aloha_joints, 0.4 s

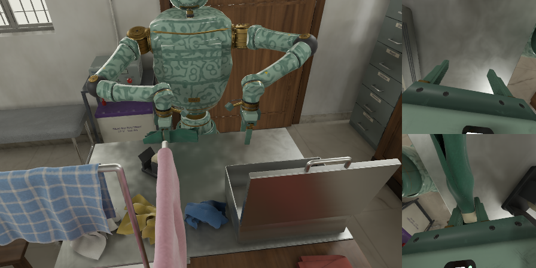R joints 77 34 -82 112 107 -112 23, 429 -116 59, 0 0 -100, 100 1 0, 25. L joints 108 47 -113 110 109 -77 -5, 483 206 98, 9 -9 -99, -100 0 -9, 90. Torso joints 291. Base. Camera 1381 25 769, -81 0 -59, 3 100 -3
[1.882, 0.821, -1.976, 1.921, 1.905, -1.348, -0.096, 0.82, 1.337, 0.586, -1.439, 1.949, 1.871, -1.958, 0.397, 0.23, 0.291, 0.000, 0.000, 0.000]

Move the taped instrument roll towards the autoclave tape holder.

[1.882, 0.821, -1.976, 1.921, 1.904, -1.348, -0.095, 0.82, 1.291, 0.727, -1.391, 2.020, 1.864, -1.958, 0.321, 0.17, 0.291, 0.000, 0.000, 0.000]
